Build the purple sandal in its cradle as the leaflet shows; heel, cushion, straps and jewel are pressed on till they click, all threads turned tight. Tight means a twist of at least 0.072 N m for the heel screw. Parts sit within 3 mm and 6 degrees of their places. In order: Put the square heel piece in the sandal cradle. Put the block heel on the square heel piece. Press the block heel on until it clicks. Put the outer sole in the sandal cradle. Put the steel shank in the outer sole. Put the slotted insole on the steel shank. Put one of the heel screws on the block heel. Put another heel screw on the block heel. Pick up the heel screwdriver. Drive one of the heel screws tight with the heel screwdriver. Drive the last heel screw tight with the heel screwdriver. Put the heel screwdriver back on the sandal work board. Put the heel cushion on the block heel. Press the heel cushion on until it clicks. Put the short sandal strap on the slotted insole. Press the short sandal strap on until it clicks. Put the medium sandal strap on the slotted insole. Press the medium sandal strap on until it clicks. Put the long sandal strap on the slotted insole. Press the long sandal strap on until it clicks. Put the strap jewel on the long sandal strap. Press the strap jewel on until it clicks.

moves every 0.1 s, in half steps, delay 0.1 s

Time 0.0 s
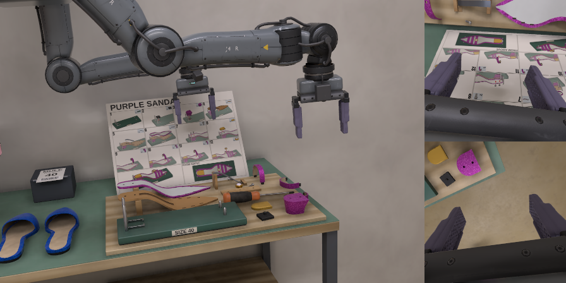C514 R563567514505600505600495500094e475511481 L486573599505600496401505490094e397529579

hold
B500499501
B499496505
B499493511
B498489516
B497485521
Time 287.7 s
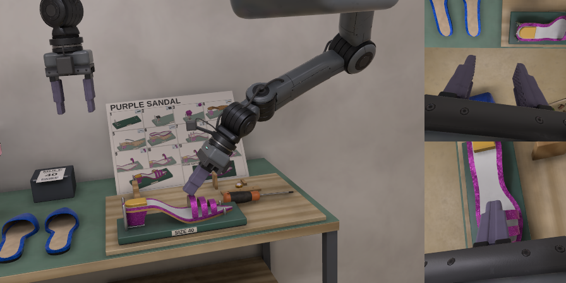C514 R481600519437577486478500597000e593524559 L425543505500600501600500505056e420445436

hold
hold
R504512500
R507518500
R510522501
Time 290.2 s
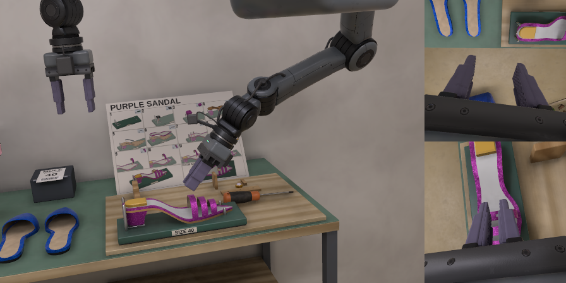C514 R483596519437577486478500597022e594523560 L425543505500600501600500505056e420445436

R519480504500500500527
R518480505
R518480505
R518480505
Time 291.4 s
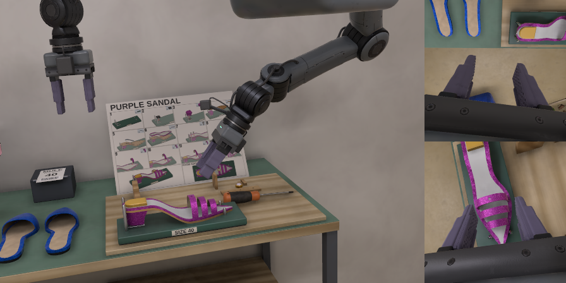C514 R492589525438578493491501600056e603517564 L425543505500600501600500505056e420445436

R539532577499568487500
R545534585498578485500
R547536589501582490500
R548536590505584497500
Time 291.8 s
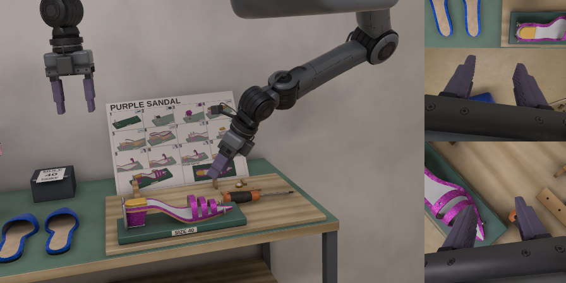C514 R501596542451584523544501590056e607519560 L425543505500600501600500505056e420445436

R550534589509584504500
R546532584514580508500
R541526576514568508500
R534520561511556507500
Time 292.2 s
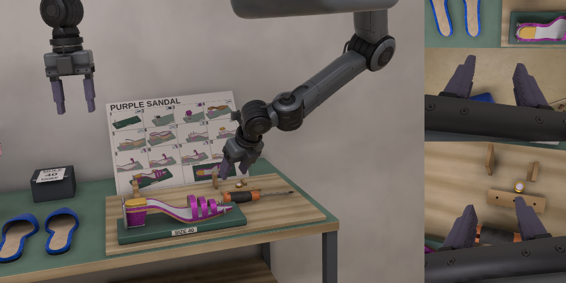C514 R511604561472580553588499548056e605523556 L425543505500600501600500505056e420445437

R525514543508540505500
R513510525507524503500
R505506511503512501500
R500500504
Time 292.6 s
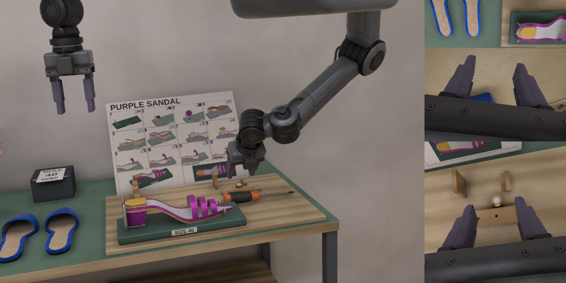C514 R516607569485577562597500523056e599525556 L425543505500600501600500505056e420445437

hold
hold
R495514515500500500476
R494530528
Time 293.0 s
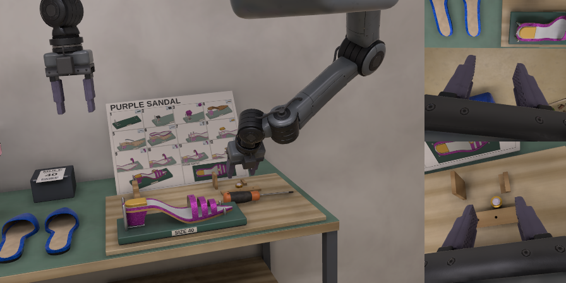C514 R516607570486577562597500523056e598526555 L425543505500600501600500505056e420445437

R493536530
R494534528
R495528522
R499522513
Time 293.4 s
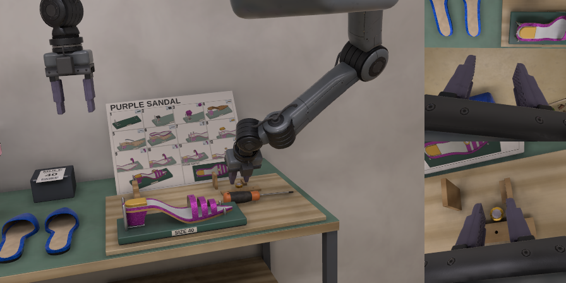C514 R515615577486577562597500522032e598529551 L425543505500600501600500505056e420445436

R500512507
hold
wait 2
R500500500500500500468
hold
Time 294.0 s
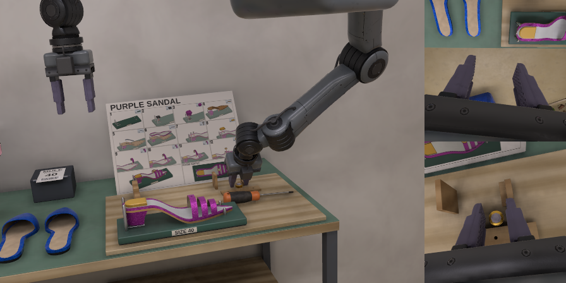C514 R515617578486577562597500523032e598529550 L425543505500600501600500505056e420445436

hold
hold
hold
hold
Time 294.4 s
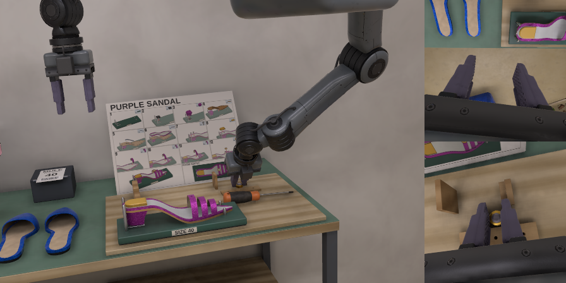C514 R515617578486577562597500523020e598529550 L425543505500600501600500505056e420445436

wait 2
R496474493500494500500
R491450482499484498500e522482517
R480454458494464494500
R467472429490444492500
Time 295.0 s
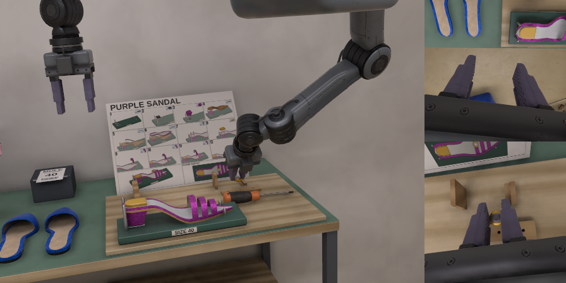C514 R513610575481578560595499532020e600527552 L425543505500600501600500505056e420445436

R459476410487430491500
R455474399486420492500
R454472394488416496500
R455472396493418500500
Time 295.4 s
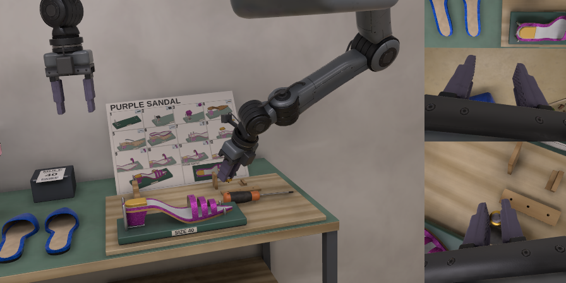C514 R504604555459584536564499577020e607523555 L425543505500600501600500505056e420445437

R454470394498416508500
R457470395500418514500
R464472407500428514500
R469476420501438513500
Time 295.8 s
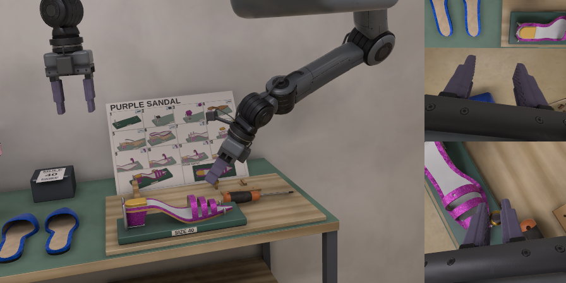C514 R494597532441581504507501600020e605520560 L425543505500600501600500505056e420445437

R478484443501456509500
R487490465499472506500
R495496484499486503500
hold
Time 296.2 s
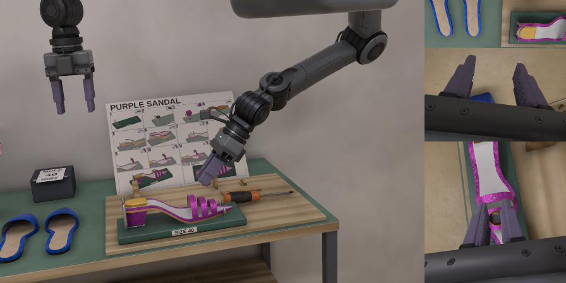C514 R490594521438577486478500597020e601519562 L425543505500600501600500505056e420445437

hold
hold
R483502496
R467504493
R459506491
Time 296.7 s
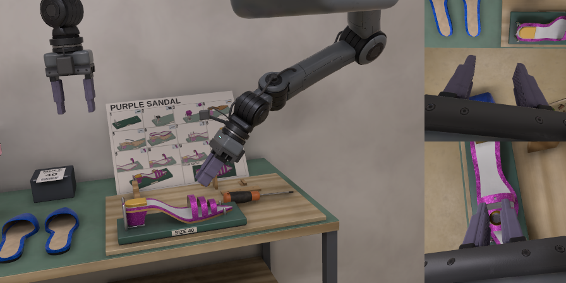C514 R489595520438577486477500597020e600519562 L425543505500600501600500505056e420445437

R464508492
R475512494
R488516496
R497512499
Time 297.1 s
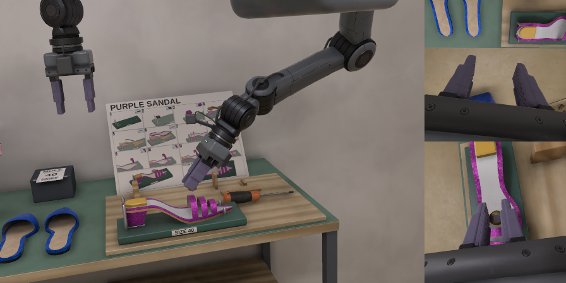C514 R481596519438577486477500597020e593523560 L425543505500600501600500505056e420445437

hold
hold
R500504500497500499500
R502506499496500498500
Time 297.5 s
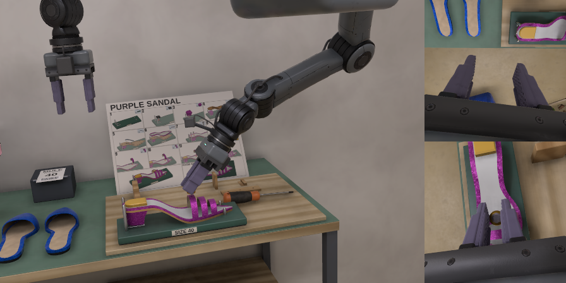C514 R481598518438577485477500597020e592523559 L425543505500600501600500505056e420445437

R500508500e500506493
R500508500
hold
R500502500
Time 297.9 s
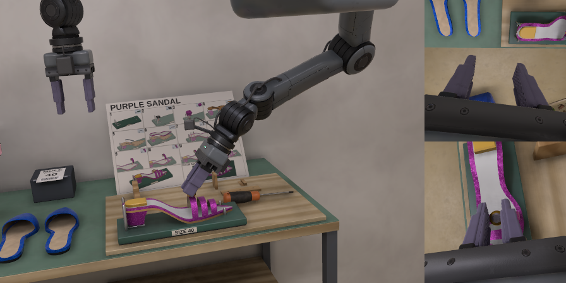C514 R481600518438577484477502597020e592524558 L425543505500600501600500505056e420445437

hold
hold
R500500500500500500512
hold
hold
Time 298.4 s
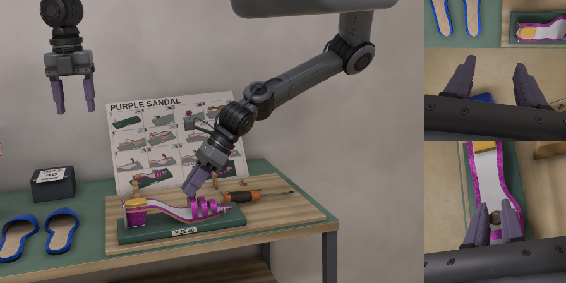C514 R481600518438577484477502597020e592524558 L425543505500600501600500505056e420445437

hold
R500496500
R500482500
R501472502
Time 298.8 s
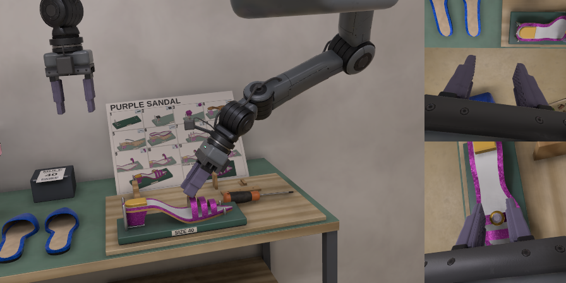C514 R481599518439577484477502597032e592524558 L425543505500600501600500505056e420445437

R501480502
R500492500
hold
hold
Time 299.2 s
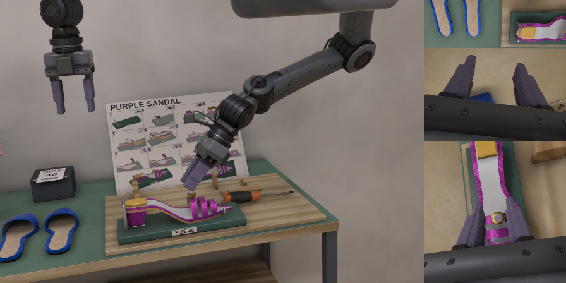C514 R481595518439577484477502597032e593523560 L425543505500600501600500505056e420445437

R500500500501500502468
R500502500502500503500
R502506499
R501510502
R503512501
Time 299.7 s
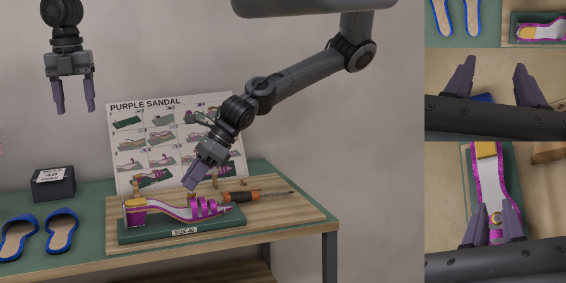C514 R481596519437577485477500597015e594523559 L425543505500600501600500505056e420445437

R503512498
hold
R502506499
hold
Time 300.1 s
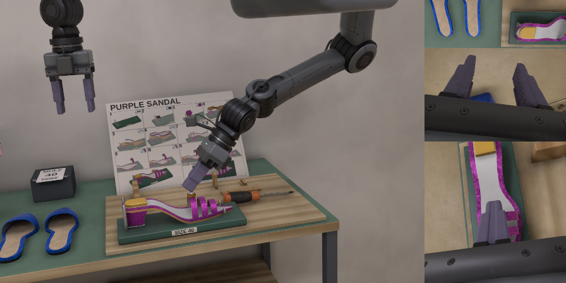C514 R481598519437576485477500597000e594524559 L425543505500600501600500505056e420445437

hold
R503510498
R506516498
R509522499
R512528497
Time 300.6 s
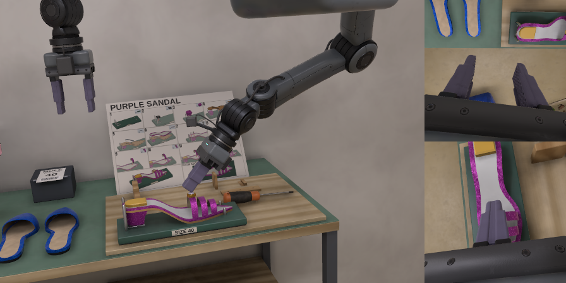C514 R481598519436576485477500597000e594524559 L425543505500600501600500505056e420445437

R515534498
R515538498
hold
hold
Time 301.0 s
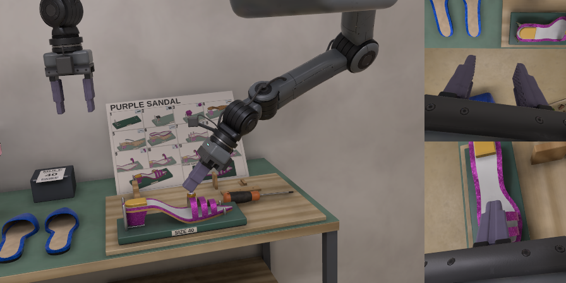C514 R481598519435574485477500597000e595524559 L425543505500600501600500505056e420445437

R512528497
R508516497
R503506498
R502498499
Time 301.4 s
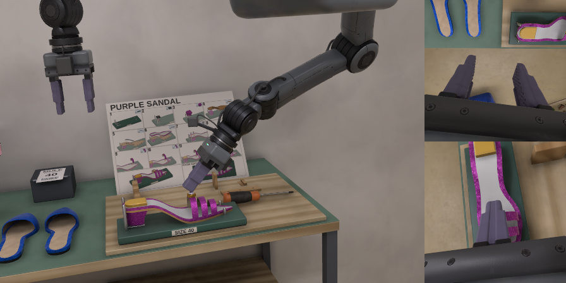C514 R481598519436575485477500597000e595524559 L425543505500600501600500505056e420445437

R502496499
hold
R497502499
R499508498
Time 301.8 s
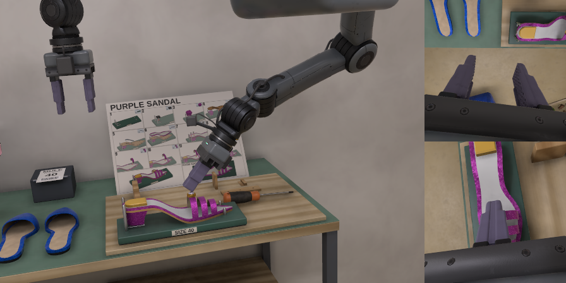C514 R482597519437576485477500597000e594523559 L425543505500600501600500505056e420445436

hold
hold
R503486501502500499540
R508468502502500499540
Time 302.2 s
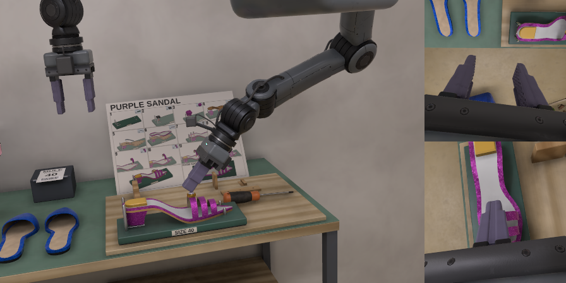C514 R481598519437576485477500597000e594524559 L425543505500600501600500505056e420445437

R521458508500500500540
R535460511500500500540
R541460509500500500540
R541458509
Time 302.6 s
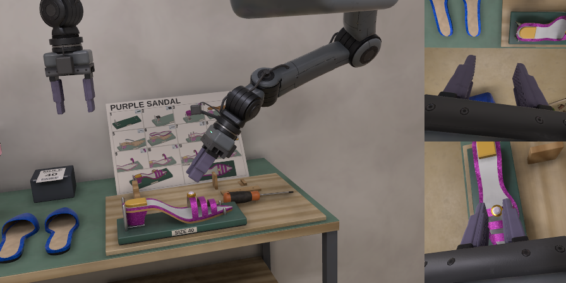C514 R486590520437577486477500597031e598519562 L425543505500600501600500505056e419445436

R541458509
R541460509
R536466508
R529472508
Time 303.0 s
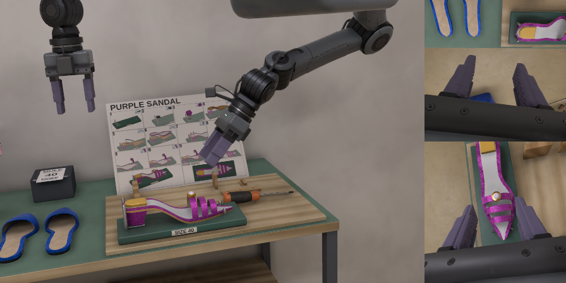C514 R495580522437577486477500597056e607512566 L425543505500600501600500505056e420445436

R515484505
hold
R499500498
hold
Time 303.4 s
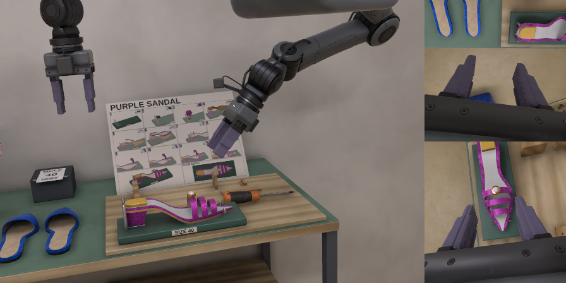C514 R499576523437577486477500597056e611508568 L425543505500600501600500505056e420445436

R497504499500500500478
R483522496499500503500
R469540492499500506500
R458552489497500507500
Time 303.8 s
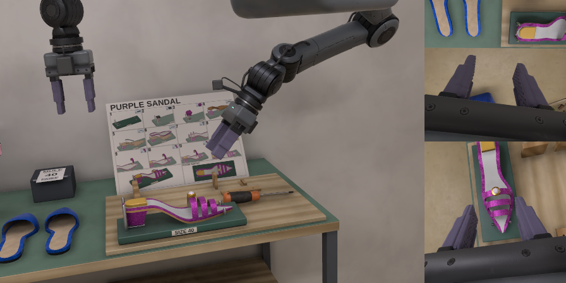C514 R498578523437576485477500597054e610510567 L425543505500600501600500505056e420445437

R452558488497500507500
R452560488500500507500
R456558487500500507500
R467544493499502506500
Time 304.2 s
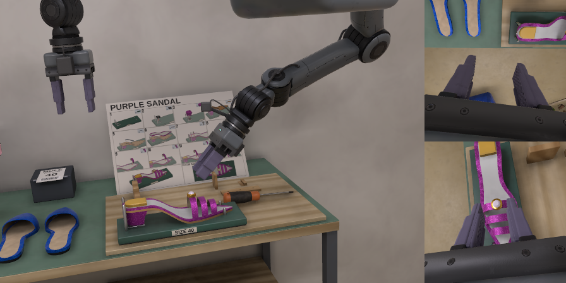C514 R488591520433573484477500597034e602519561 L425543505500600501600500505056e420445437

R479530497
R489522498
R492516498
R494508499
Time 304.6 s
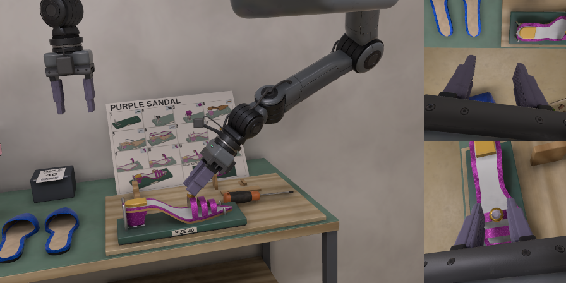C514 R482599519431571484478500598034e597524558 L425543505500600501600500505056e420445437

hold
hold
R500498500500500500497
hold
hold
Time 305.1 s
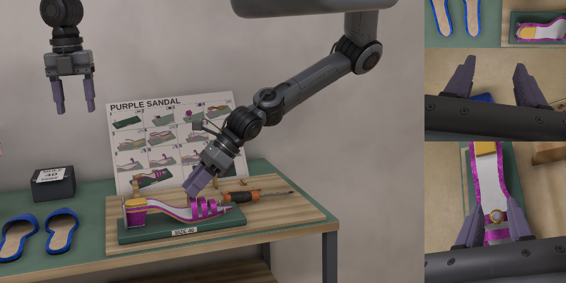C514 R481600518431571484478500598034e597525557 L425543505500600501600500505056e420445437

hold
R500500500500500500497
hold
R500500500500500500497
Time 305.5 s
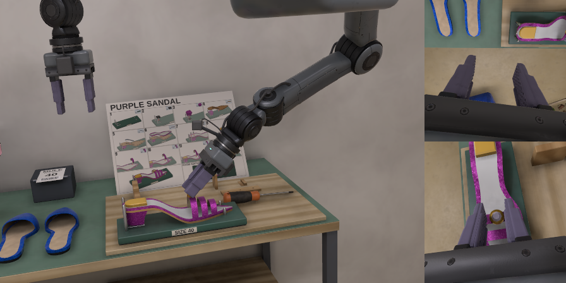C514 R481599518431571484478500598028e597525557 L425543505500600501600500505056e420445437

hold
R500500500500500500497
hold
R500500500500500500497
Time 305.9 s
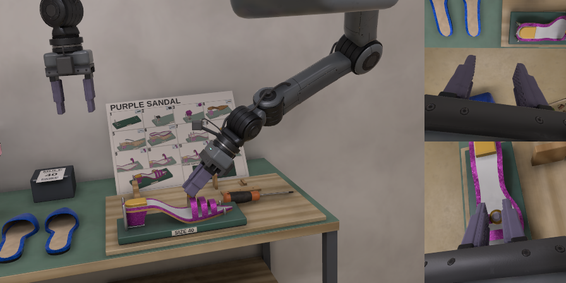C514 R481599518431571484478500598021e597525557 L425543505500600501600500505056e420445437

hold
R500500500500500500497
hold
hold
hold
R500498500
R500494500
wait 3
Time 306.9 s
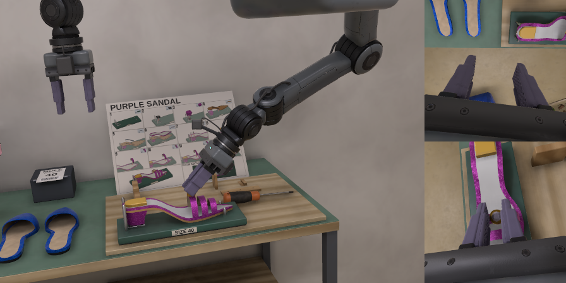C514 R481599518431571484478500598020e597524557 L425543505500600501600500505056e420445437

R500502500
R500504500
R500504500
hold
hold
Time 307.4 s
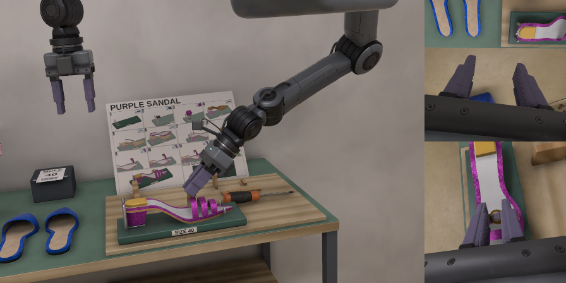C514 R481599519431571484478500598020e597525557 L425543505500600501600500505056e420445437

R500500500500500500514
hold
hold
hold
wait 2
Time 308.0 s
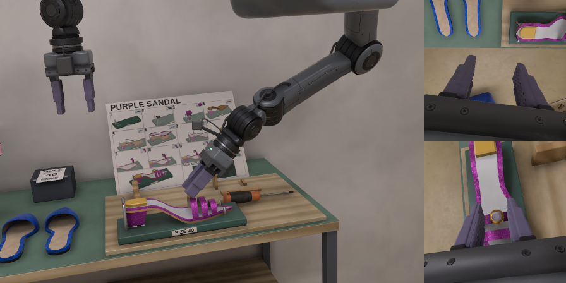C514 R481599519431571484478500598034e597524557 L425543505500600501600500505056e420445437

R506490501500500500525
R515470505
R530452510
R544444510
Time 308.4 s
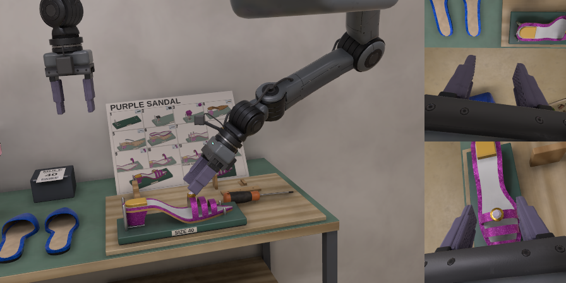C514 R484595519431571484478500598059e599523558 L425543505500600501600500505056e420445437

R554442511
R555440512
R548446512
R539460509
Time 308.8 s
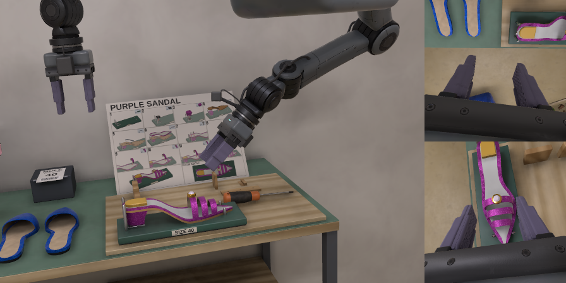C514 R495582522431571485478500598059e610513564 L425543505500600501600500505056e419445436

R524476504
R508490502
hold
hold
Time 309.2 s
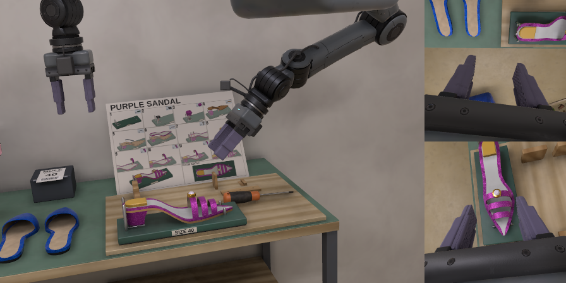C514 R500577523431571484478500598059e615507566 L425543505500600501600500505056e420445436

hold
hold
hold
hold
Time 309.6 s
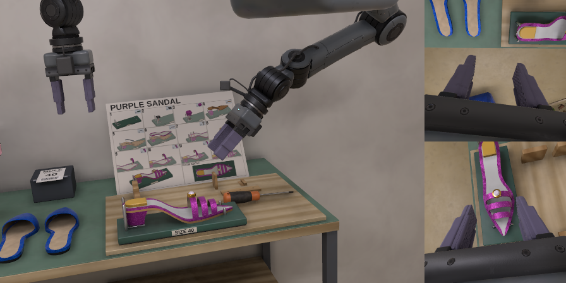C514 R500577523431571484478500598059e615507566 L425543505500600501600500505056e420445437

hold
hold
hold
hold
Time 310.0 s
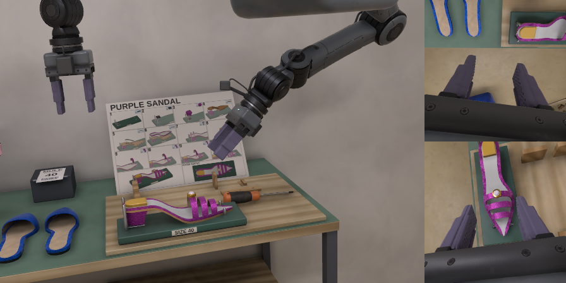C514 R500577523431571484478500598059e615507566 L425543505500600501600500505056e420445437

done
